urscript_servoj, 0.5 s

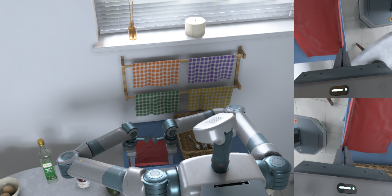R joints 84 2 -93 101 80 -89 10, 493 119 26, 7 -1 -100, 100 0 7, 8. L joints 75 62 -81 124 78 -89 -29, 503 327 27, 7 0 -100, -100 0 -7, 2. Torso joints 610. Base. Camera -752 311 1364, 81 -5 -58, -10 -99 -5
servoj([1.4745, 0.0272, -1.6256, 1.7633, 1.3967, -1.5483, 0.1771]) # right
rq_move(238) # right
servoj([1.3015, 1.0886, -1.4065, 2.1654, 1.3635, -1.5454, -0.5082]) # left
rq_move(251) # left
set_torso([0.610])
set_base([0.000, 0.000, 0.0000])

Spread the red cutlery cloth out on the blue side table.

servoj([1.4668, 0.0256, -1.6263, 1.7770, 1.4024, -1.5520, 0.1915]) # right
rq_move(242) # right
servoj([1.2946, 1.0941, -1.4103, 2.1795, 1.3642, -1.5509, -0.4986]) # left
rq_move(255) # left
set_base([0.000, 0.000, 0.0005])
